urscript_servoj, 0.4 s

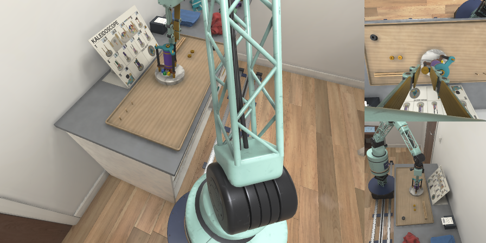R joints 25 37 91 0 52 135, 775 -344 222, -1 0 -100, -35 94 0, 36. Torso joints 79. Base. Camera 38 166 718, 46 -35 -82, -61 -79 0
servoj([0.4305, 0.6474, 1.5965, -0.0070, 0.9064, 2.3621])
rq_move(203)
set_torso([0.079])
set_base([0.000, 0.000, 0.0000])

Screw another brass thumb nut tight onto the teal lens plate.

servoj([0.4364, 0.6252, 1.5552, -0.0078, 0.9664, 2.2222])
rq_move(197)
set_base([0.000, 0.000, -0.0001])
